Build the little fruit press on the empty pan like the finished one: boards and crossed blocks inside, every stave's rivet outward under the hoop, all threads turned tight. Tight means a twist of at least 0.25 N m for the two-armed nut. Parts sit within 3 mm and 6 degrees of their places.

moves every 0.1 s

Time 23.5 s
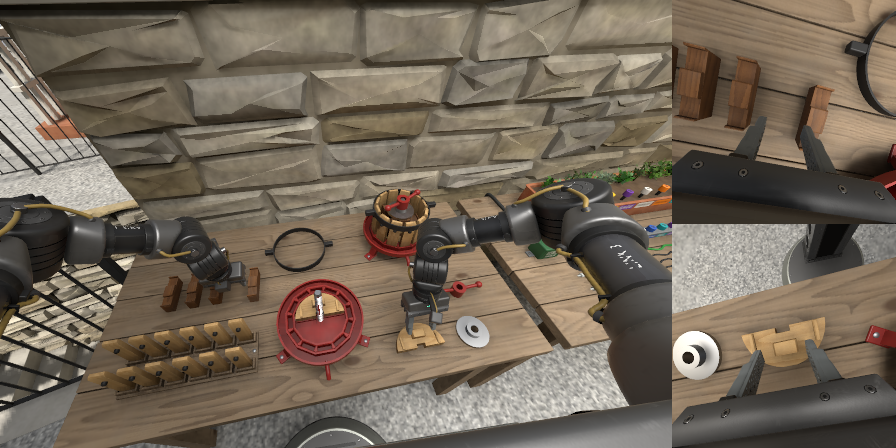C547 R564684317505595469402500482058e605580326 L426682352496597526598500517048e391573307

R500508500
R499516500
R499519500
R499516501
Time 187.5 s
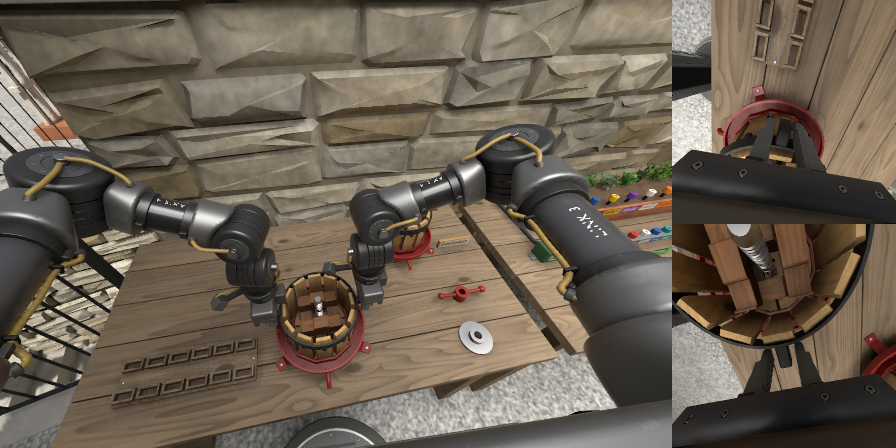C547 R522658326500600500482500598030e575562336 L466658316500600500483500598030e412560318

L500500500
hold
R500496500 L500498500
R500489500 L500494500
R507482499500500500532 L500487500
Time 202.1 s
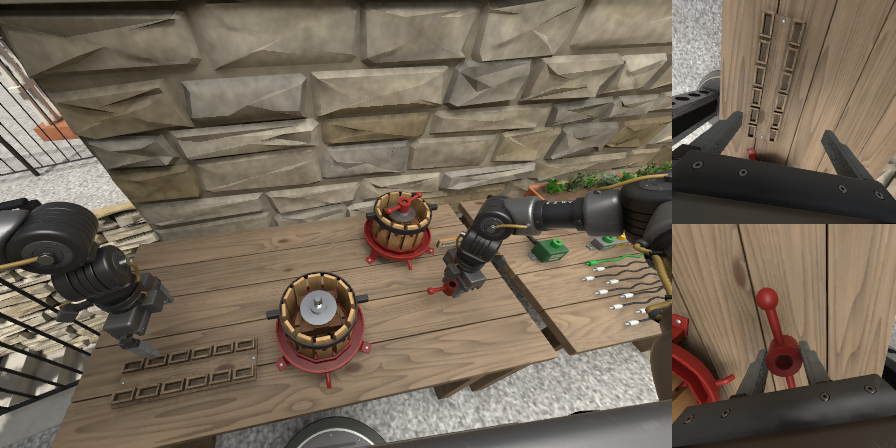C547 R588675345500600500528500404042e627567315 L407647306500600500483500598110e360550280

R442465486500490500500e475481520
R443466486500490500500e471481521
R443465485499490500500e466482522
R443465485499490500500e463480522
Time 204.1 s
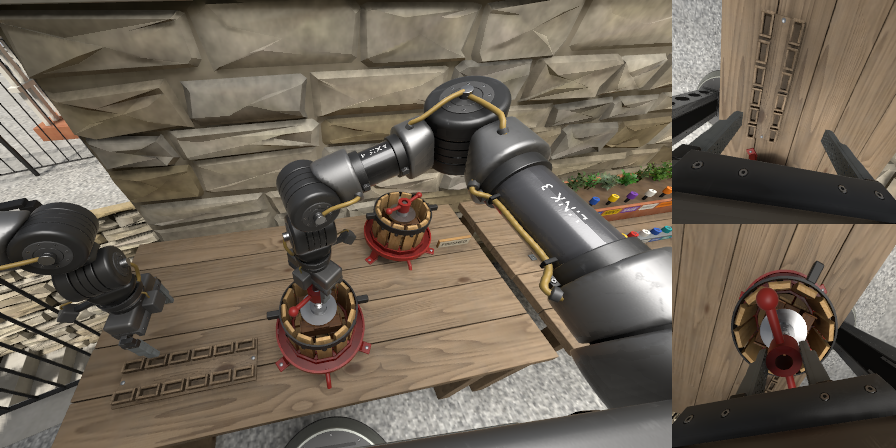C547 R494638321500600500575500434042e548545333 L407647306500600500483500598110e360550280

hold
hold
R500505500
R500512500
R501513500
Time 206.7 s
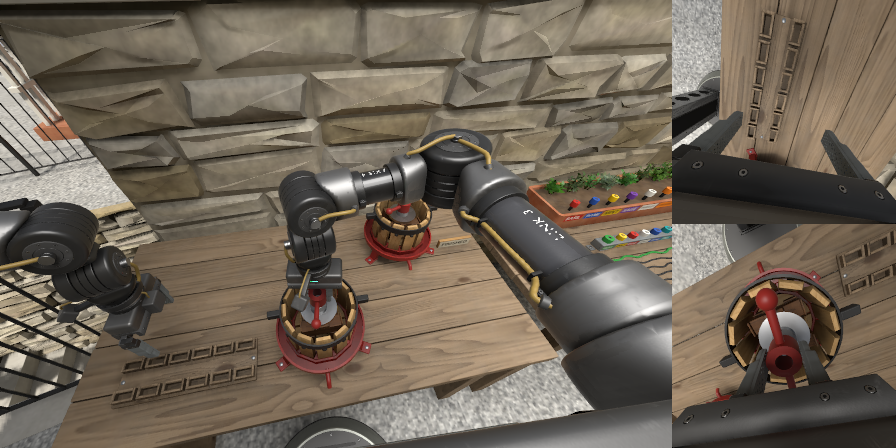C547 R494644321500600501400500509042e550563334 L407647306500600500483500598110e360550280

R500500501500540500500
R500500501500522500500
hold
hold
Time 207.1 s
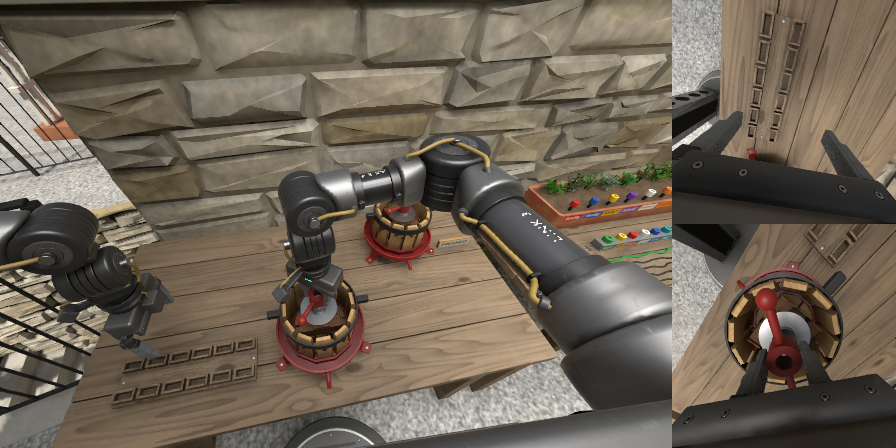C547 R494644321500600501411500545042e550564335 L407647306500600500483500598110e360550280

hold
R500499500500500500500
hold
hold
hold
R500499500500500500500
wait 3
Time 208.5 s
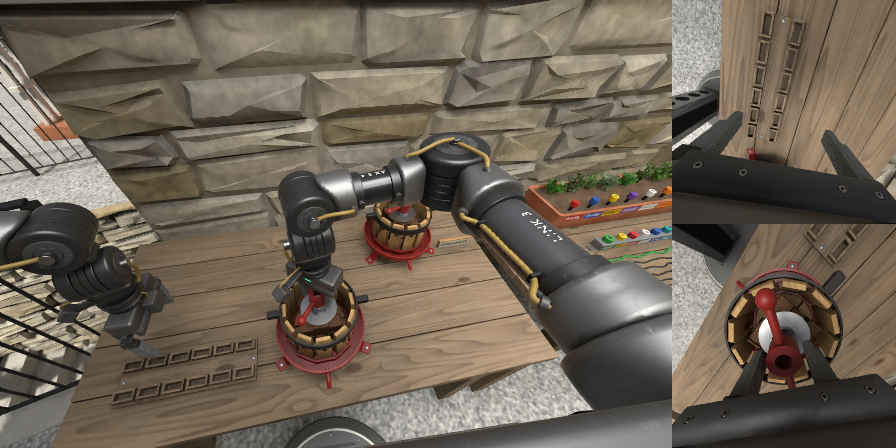C547 R494644321500600501411500545052e550564334 L407647306500600500483500598110e360550280

R501492500500499500500e499487501
R501486500e500476501
R500482500e499471500
R502483499500500500460e501471500
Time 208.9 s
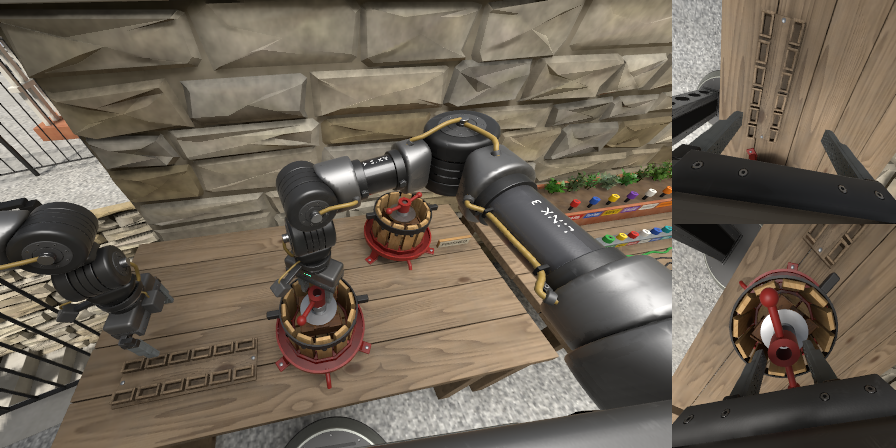C547 R494638321500600501410500545052e550555335 L407647306500600500483500598110e360550280

R510489495499500500460e508475501
R520495492499500500460e514479501
R525500490e516483501
R524500490499500500464e514484500
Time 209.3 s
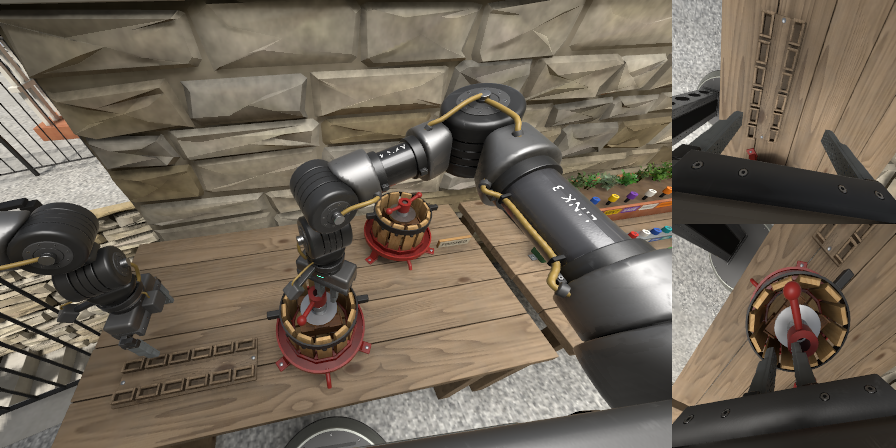C547 R501637318500600500410500544015e554547335 L407647306500600500483500598110e360551280

R515499493e510489500
R505502497e503496500
R500508500e497498499
R499514500e494499499
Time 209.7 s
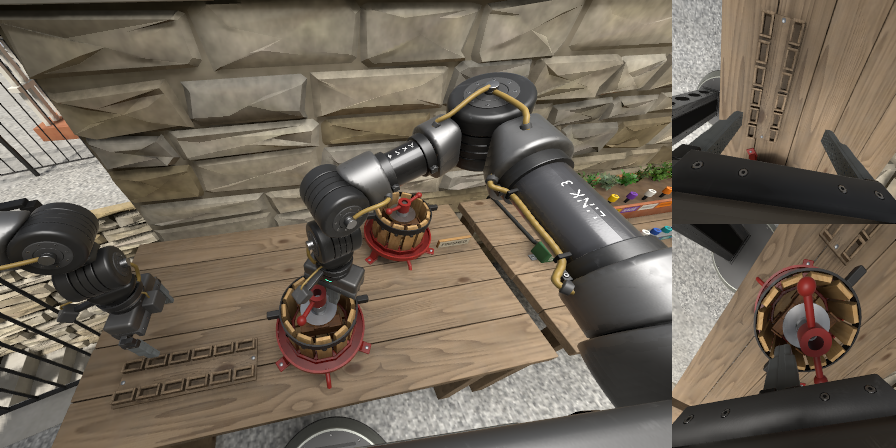C547 R504639317500600500410500545000e556544335 L407647306500600500483500598110e360550280

R500515500e496503500
R497512498
R488507489
R476503481
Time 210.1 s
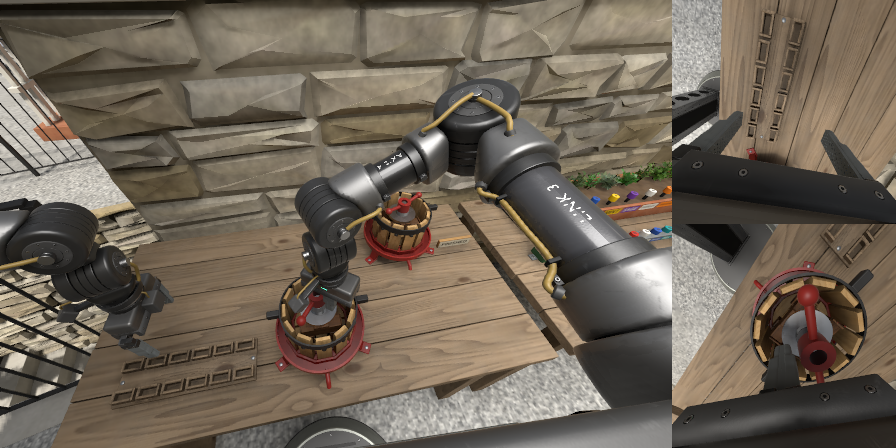C547 R502643315500600499410500545000e552546334 L407647306500600500483500598110e360550280

R465501485
R460501497
R464501513
R470501525
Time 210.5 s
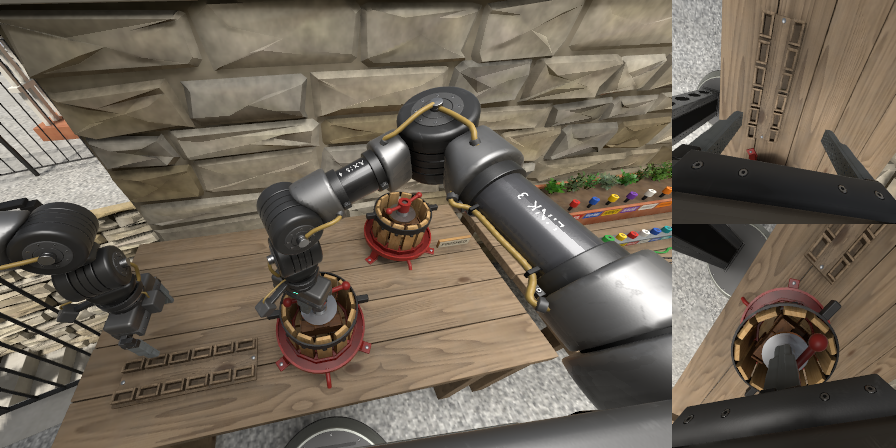C547 R487643315501600499410501545000e540548332 L407647306500600500483500598110e360550280

R485501535
R499501539
R514500537e517495505
R526500529e526493507
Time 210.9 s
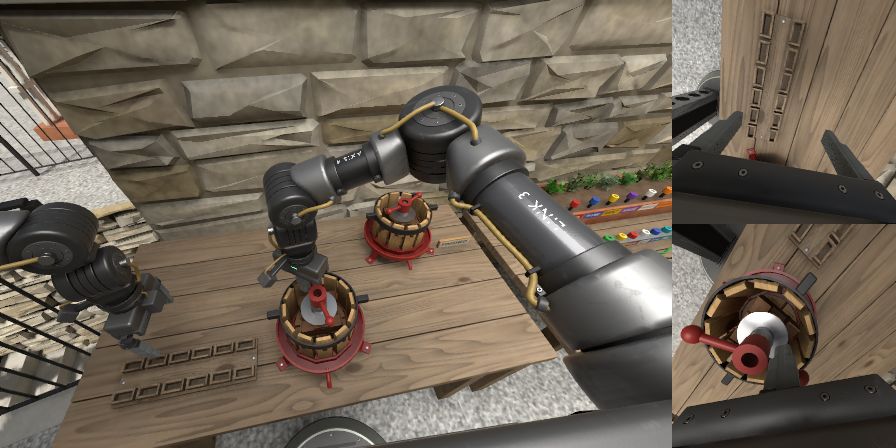C547 R487643329500600499410501544000e541547332 L407647306500600500483500598110e360550280

R535501516
R539501502
R537501487
R530500475
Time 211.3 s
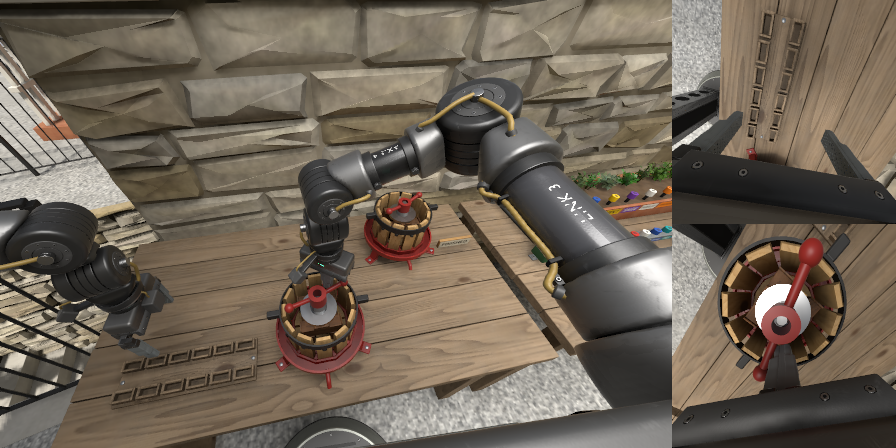C547 R501644328500600500410500545000e554546334 L407647306500600500483500598110e360550279

R516500465
R502501461
R486501464
R474501471
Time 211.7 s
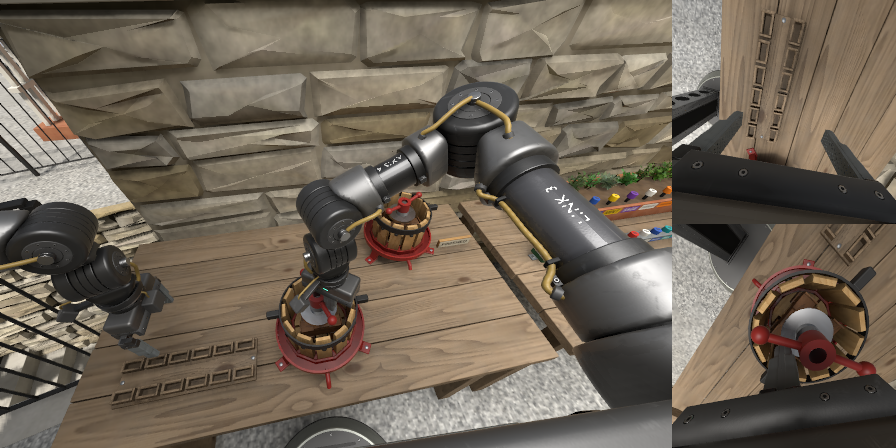C547 R501644315500600500410500545000e553547335 L407647306500600500483500598110e360550280

R465501483e461500491
R461501496
R464500513
R470501525
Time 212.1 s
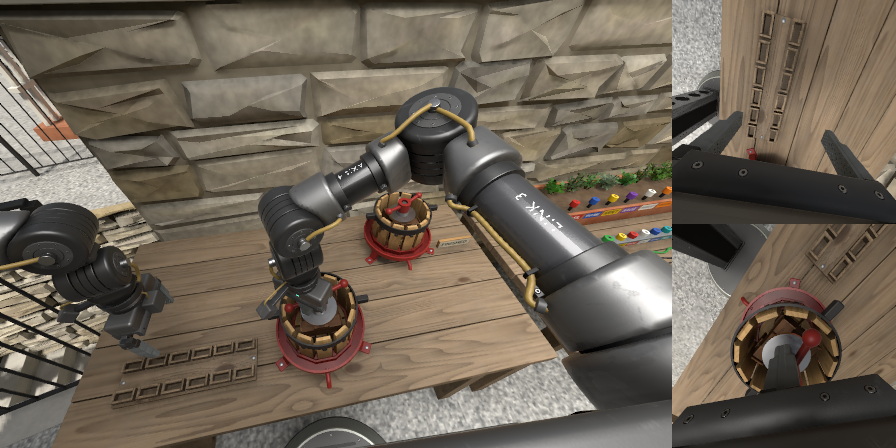C547 R487645315501600499410501545000e539548332 L407647306500600500483500598110e360550280

R483501535
R498501539
R514501536
R526501530
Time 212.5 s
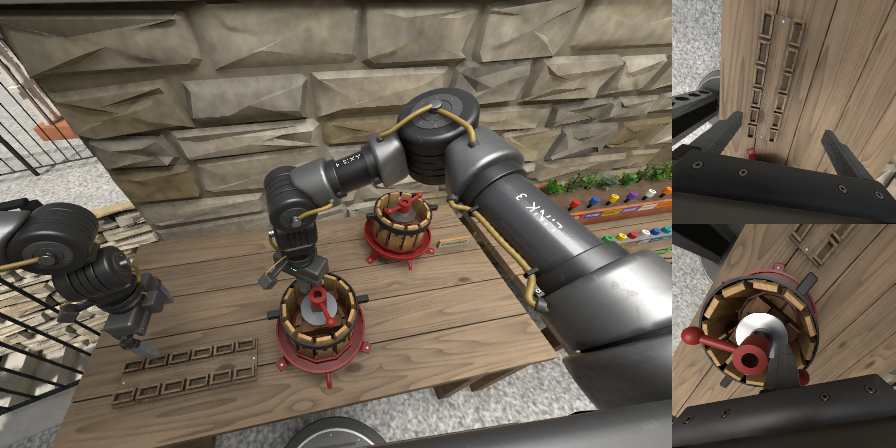C547 R487645329500600499410501544000e540548332 L407647306500600500483500598110e361550280

R535501516
R539500503
R537500487e532495506
R530501475
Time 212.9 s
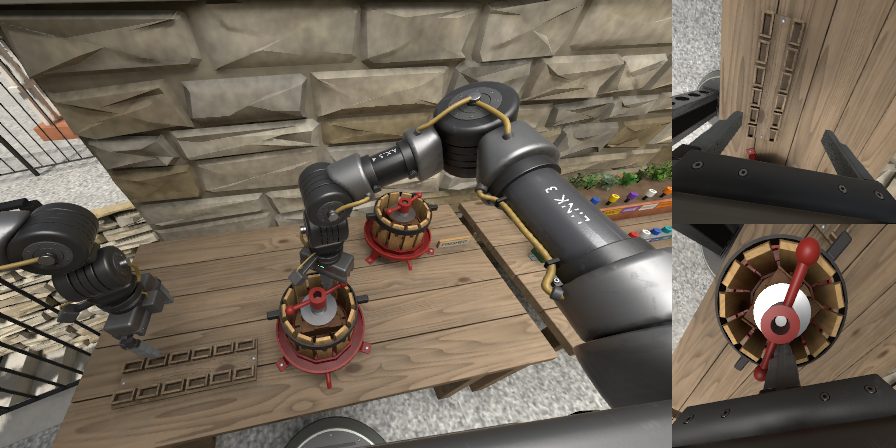C547 R501645328500600500410500545000e553547335 L407647306500600500483500598110e360551279

R517501465
R505501464
R500500476
R499500490
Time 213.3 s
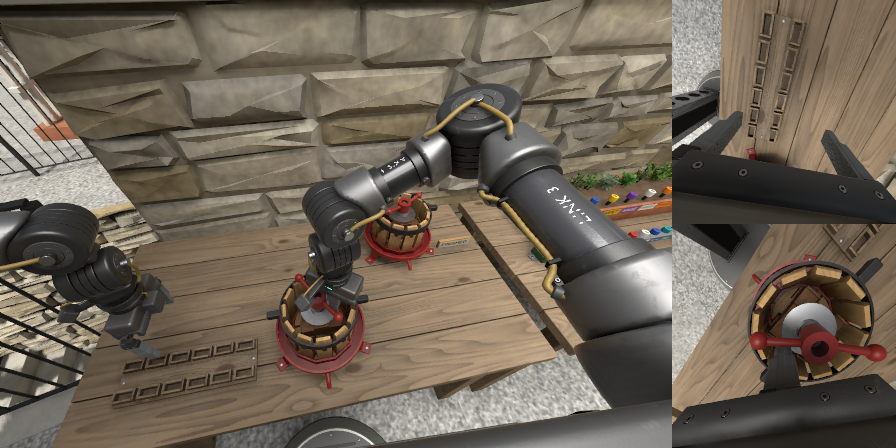C547 R504646317500600500410500545000e555548335 L407647306500600500483500598110e360551280

hold
hold
R498500499
R488500489
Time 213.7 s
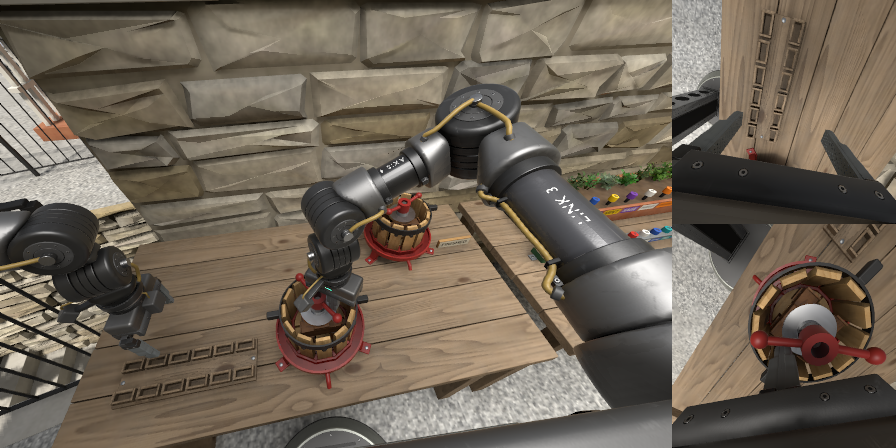C547 R503646317500600499410500545000e554548335 L407647306500600500483500598110e360551280

R476500480
R465501482
R461501494
R463501511e471499491
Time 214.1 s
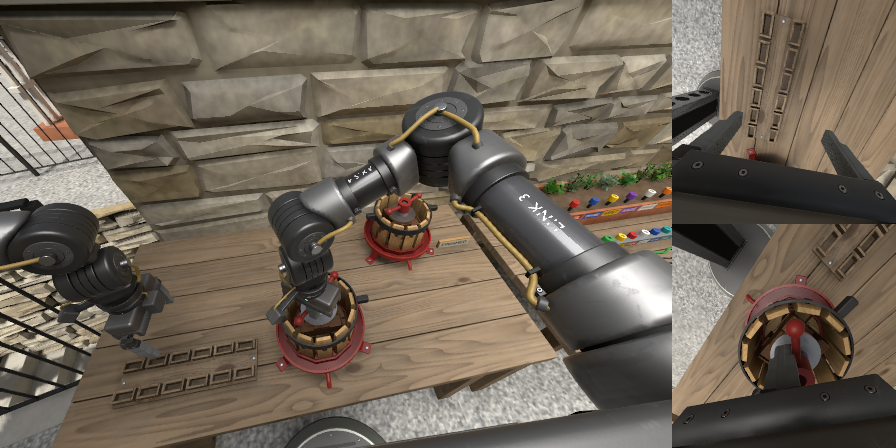C547 R490646312500600499410501544000e542549333 L407647306500600500483500598110e361551280

R469500524
R482500535
R496501538
R512501537
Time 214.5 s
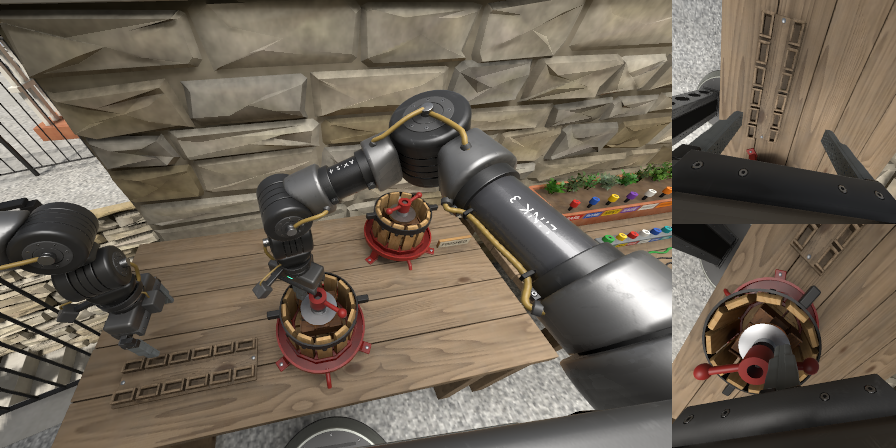C547 R485646325501600499410501544000e538548331 L407647306500600500483500598110e360550280

R525501530
R535501518
R539501505
R536501489
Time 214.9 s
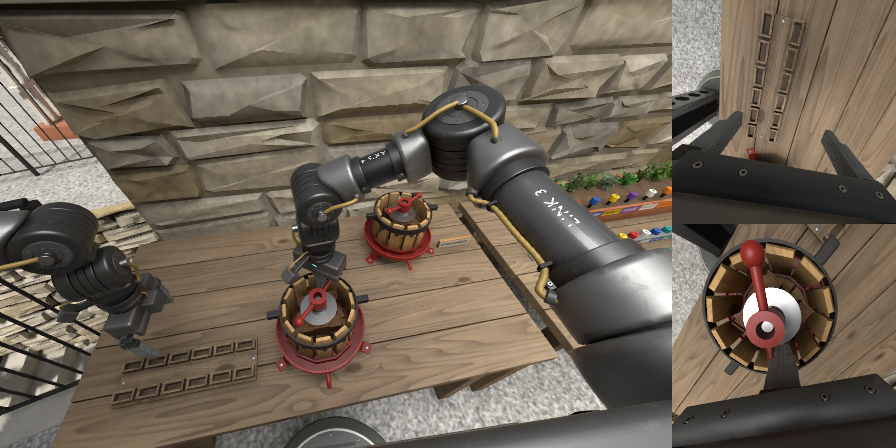C547 R496646331500600499410500544000e549548334 L407647306500600500483500598110e360550279

R531501477e524497504
R519501466e509498501
R505500461
R489500463
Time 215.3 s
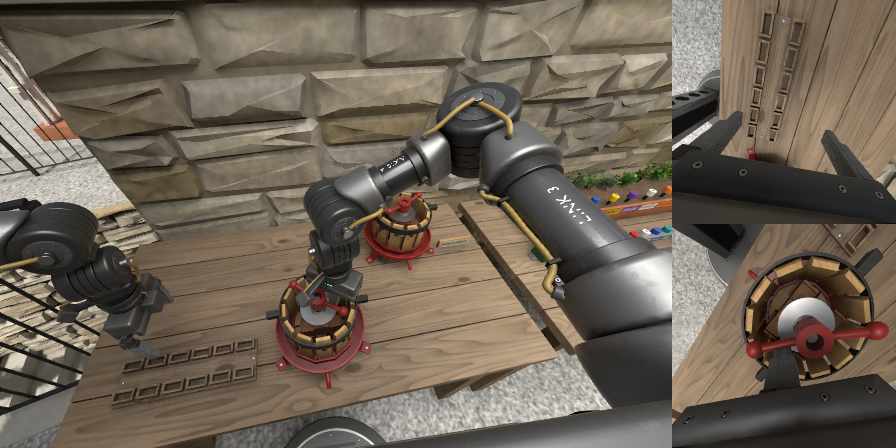C547 R503647318500600500411500545000e554547335 L407647306500600500483500598110e360550280

R476501469
R466501481
R461501494
R463500510
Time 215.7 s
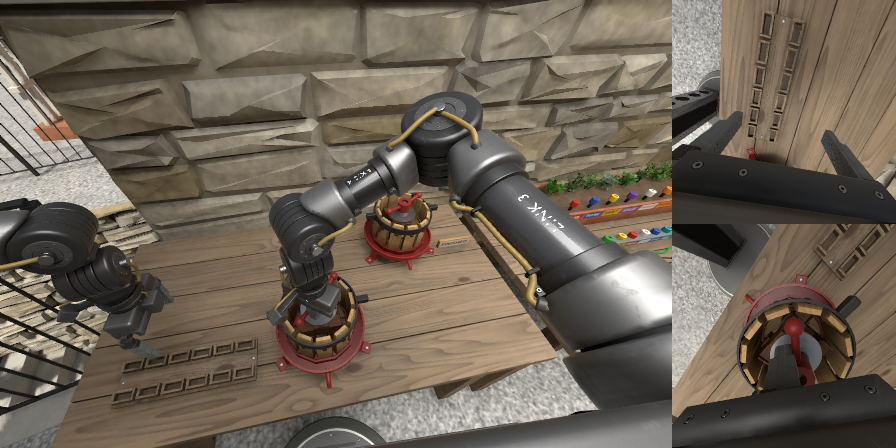C547 R492647312501600500410501545000e542549332 L407647306500600500483500598110e360550280

R468501523
R482501534
R496501539e503498501
R512501537e515495505
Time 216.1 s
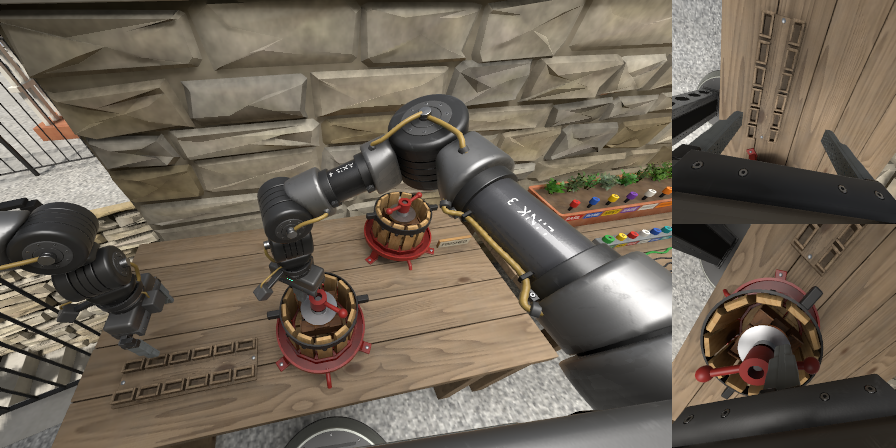C547 R485648325500600499410501544000e538550331 L407647306500600500483500598110e361550280

R524501532
R534501519
R539501505
R538500489
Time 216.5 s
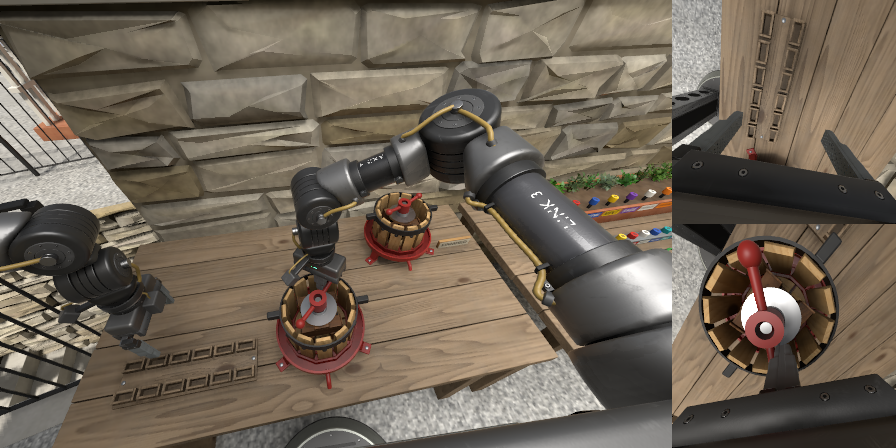C547 R498649331500600499410500545000e549549334 L407648306500600500483500598110e360551280

R531500477
R518500467
R505501461e495501499
R490501463e479502496
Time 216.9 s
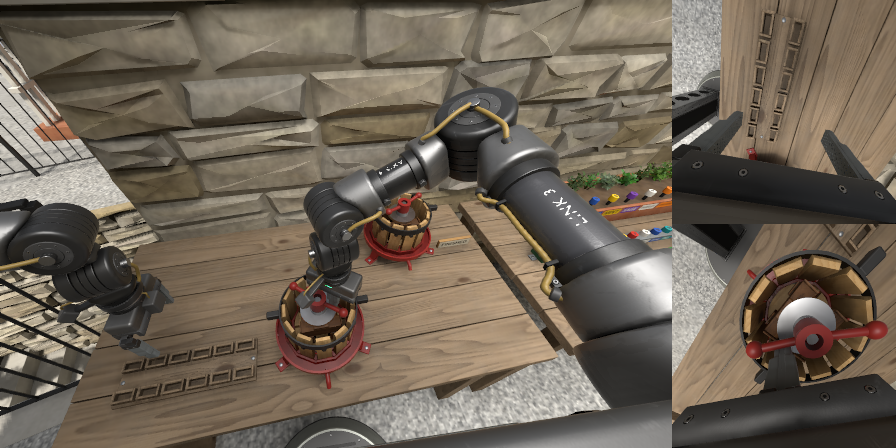C547 R503648320500600500411500545000e554549335 L407647306500600500483500598110e360551280

R477501469e467502493
R466500481
R461501493
R463501509
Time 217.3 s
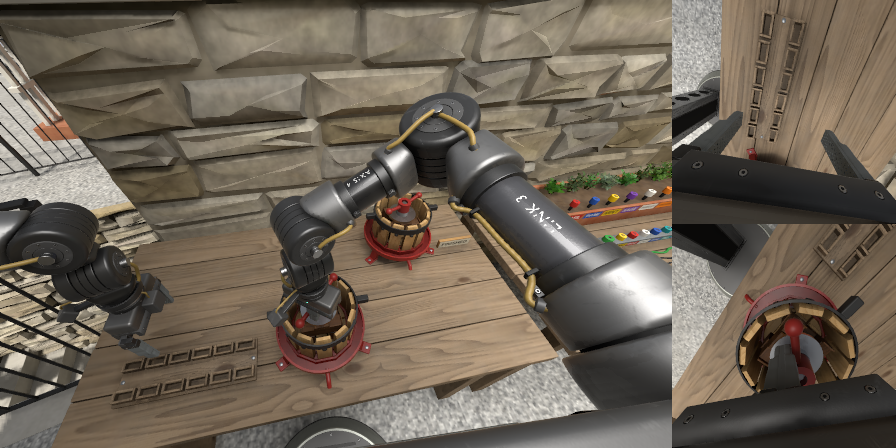C547 R491649312500600499410501545000e541550332 L407647306500600500483500598110e360550280

R468501523
R481501534
R495501539
R511501537
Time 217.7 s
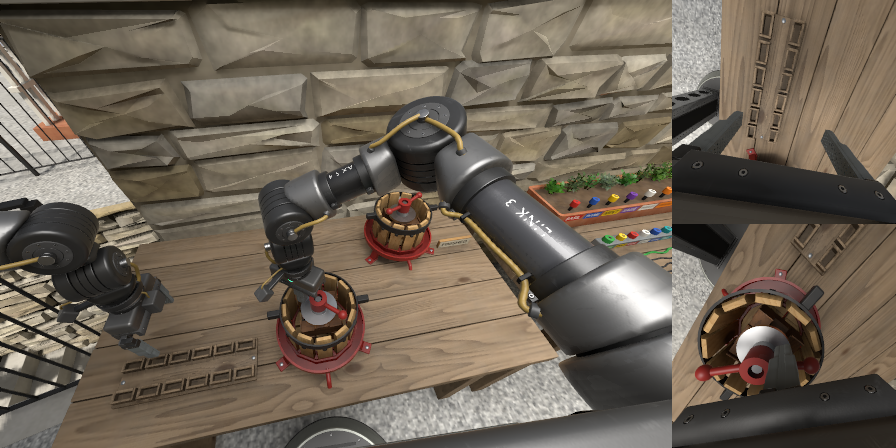C547 R484649323501600499410501544000e537550331 L407647306500600500483500598110e361550280

R521501531
R519500519
hold
R501500501
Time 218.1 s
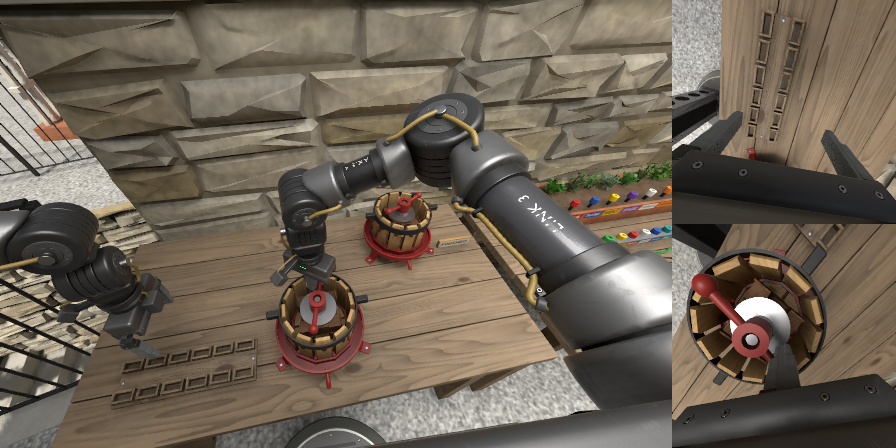C547 R490649331500600499410500544000e543550333 L407647306500600500483500598110e360550279

R499500500
hold
R502500500
R504500501
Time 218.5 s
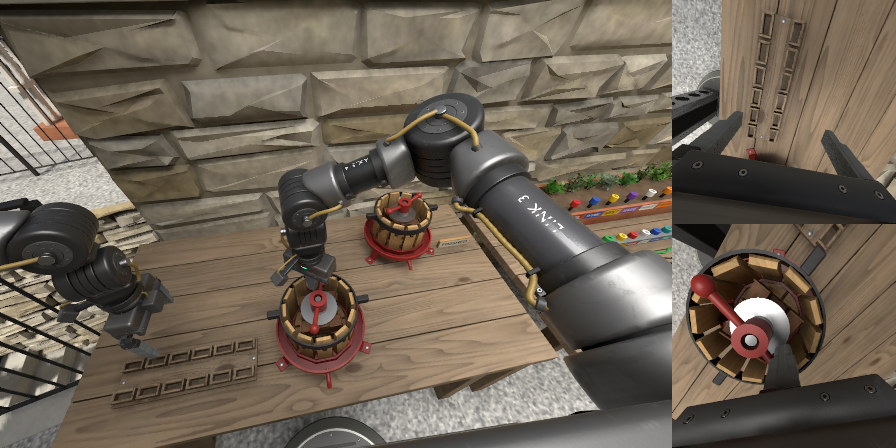C547 R490649332500600499410500544000e543550333 L407647306500600500483500598110e360550280

R505500502
R506500502
R506500501
R506500501
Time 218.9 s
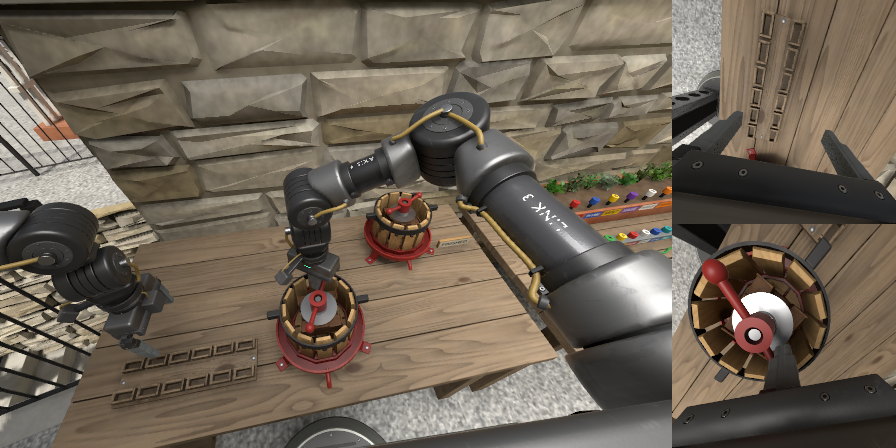C547 R492649332500600499410500544000e546550333 L407647306500600500483500598110e360550280

R506500501
R506500501
R506500500
R506500500e505495501
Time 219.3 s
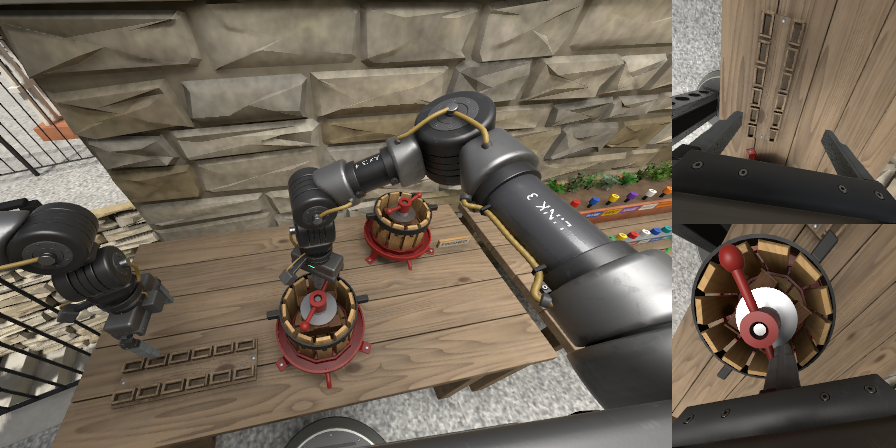C547 R494649332500600499410500544000e547550334 L407647306500600500483500598110e360550280

R506500500
R505500499
R504500499
R504500499
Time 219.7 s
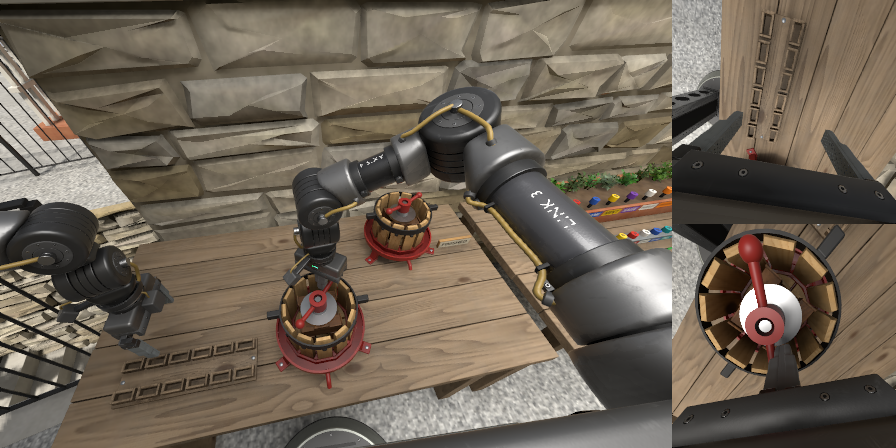C547 R496649332500600499410500544000e549549334 L407647306500600500483500598110e360550280

R504500499
R505500499
R505500499
R504500499
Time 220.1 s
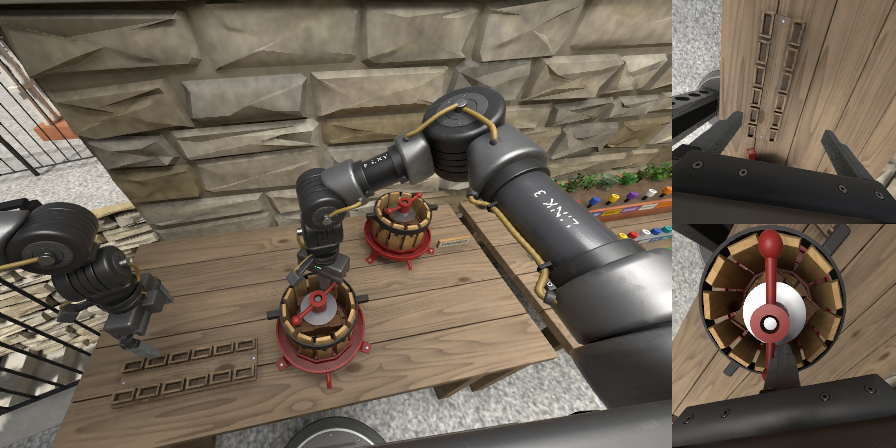C547 R498649332500600499410500545000e550549334 L407647306500600500483500598110e360550280

R504500498
R504500498
R504500498
R505500498
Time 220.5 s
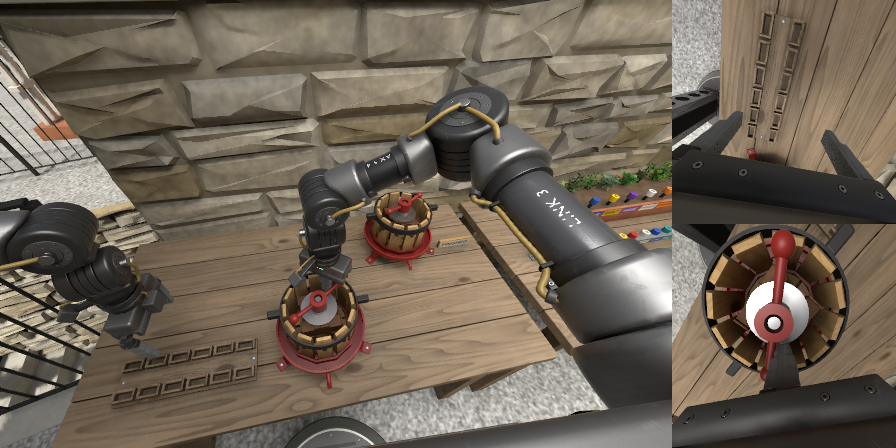C547 R499649331500600500410500545000e552549335 L407647306500600500483500598110e361550280

R505500498
R506500498
R501500501
R500500501
